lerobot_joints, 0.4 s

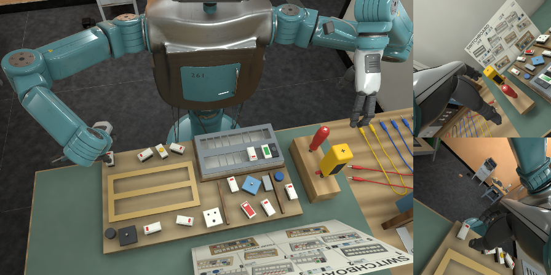R joints 120 55 -104 99 126 -115 -132, 407 -318 109, 1 1 -100, -100 0 -1, 54, tips 15 12 125, 21 81 125, 4 82 125. L joints 104 66 -40 123 87 -111 51, 431 309 279, 0 0 -100, -100 0 0, 96, tips 15 12 123, 21 -106 124, 4 -106 125. Torso joints 209. Camera 842 -79 854, -51 5 -86, 9 100 0
{"right_j1.pos": 119.7, "right_j2.pos": 55.3, "right_j3.pos": -104.0, "right_j4.pos": 99.1, "right_j5.pos": 126.4, "right_j6.pos": -114.6, "right_j7.pos": -132.0, "right_grip.pos": 56, "right_thumb_x.pos": 14.7, "right_thumb_y.pos": 12.2, "right_thumb_z.pos": 124.7, "right_index_x.pos": 21.2, "right_index_y.pos": 81.0, "right_index_z.pos": 125.1, "right_middle_x.pos": 3.8, "right_middle_y.pos": 81.9, "right_middle_z.pos": 125.2, "left_j1.pos": 104.2, "left_j2.pos": 65.5, "left_j3.pos": -40.3, "left_j4.pos": 123.1, "left_j5.pos": 87.1, "left_j6.pos": -111.5, "left_j7.pos": 50.9, "left_grip.pos": 100, "left_thumb_x.pos": 15.2, "left_thumb_y.pos": 12.0, "left_thumb_z.pos": 123.1, "left_index_x.pos": 21.2, "left_index_y.pos": -105.7, "left_index_z.pos": 124.2, "left_middle_x.pos": 4.1, "left_middle_y.pos": -106.2, "left_middle_z.pos": 125.3, "t1.pos": 208.7}

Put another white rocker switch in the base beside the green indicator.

{"right_j1.pos": 125.6, "right_j2.pos": 54.7, "right_j3.pos": -114.9, "right_j4.pos": 100.2, "right_j5.pos": 123.5, "right_j6.pos": -112.4, "right_j7.pos": -142.9, "right_grip.pos": 57, "right_thumb_x.pos": 14.8, "right_thumb_y.pos": 12.0, "right_thumb_z.pos": 124.7, "right_index_x.pos": 21.2, "right_index_y.pos": 81.1, "right_index_z.pos": 125.1, "right_middle_x.pos": 3.8, "right_middle_y.pos": 82.4, "right_middle_z.pos": 125.3, "left_j1.pos": 104.7, "left_j2.pos": 65.3, "left_j3.pos": -40.2, "left_j4.pos": 122.9, "left_j5.pos": 87.3, "left_j6.pos": -111.9, "left_j7.pos": 50.9, "left_grip.pos": 100, "left_thumb_x.pos": 15.2, "left_thumb_y.pos": 12.0, "left_thumb_z.pos": 123.1, "left_index_x.pos": 21.2, "left_index_y.pos": -105.7, "left_index_z.pos": 124.2, "left_middle_x.pos": 4.1, "left_middle_y.pos": -106.2, "left_middle_z.pos": 125.3, "t1.pos": 206.6}
